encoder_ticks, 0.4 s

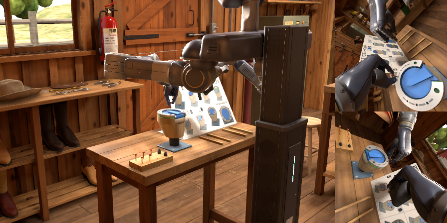R joints 65 54 -64 128 64 -87 -1, 405 -165 1012, 14 0 -99, 71 70 10, 0, tips 21 44 80, 18 48 125, 7 44 74, -10 40 66, -22 39 60. L joints 26 94 -94 87 114 -47 -41, 483 -42 999, 13 -8 -99, 2 100 -8, 3, tips 15 -34 125, 15 -60 126, 6 -45 65, -10 -42 58, -22 -41 53. Torso joints 576. Base. Camera -748 1137 1394, 71 -66 -25, -69 -73 -1
2791,2657,1316,3504,2779,1056,2034,0,21,44,80,18,48,125,7,44,74,-10,40,66,-22,39,60,2343,3122,973,3034,3347,1508,1576,3,15,-34,125,15,-60,126,6,-45,65,-10,-42,58,-22,-41,53,576,0,0,2048

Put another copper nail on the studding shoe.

2791,2657,1316,3504,2779,1056,2034,0,21,44,80,18,48,125,7,44,74,-10,40,66,-22,39,59,2342,3122,973,3034,3348,1508,1576,11,15,-28,124,15,-66,125,7,-43,71,-10,-42,63,-21,-40,57,577,0,0,2048
